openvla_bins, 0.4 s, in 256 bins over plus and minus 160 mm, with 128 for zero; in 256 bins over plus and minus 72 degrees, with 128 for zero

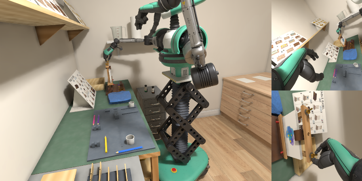R -302 -324 1665, -23 68 70, -71 37 -60, 6, tips 15 31 124, 15 62 125, 6 44 75, -10 40 66, -21 39 60. L 41 -273 708, -30 73 62, 67 62 -41, 57, tips 15 -11 124, 23 -83 126, 6 -82 126, -10 -40 66, -21 -39 59. Base. Camera 1315, -8 -94 -34

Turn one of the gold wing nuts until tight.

128 129 129 129 135 130 16 128 128 128 128 128 128 128 128 128 128 128 128 128 128 128 128 128 128 128 128 128 151 128 128 128 128 128 128 128 128 128 128 128 128 128 128 128 128 128 128
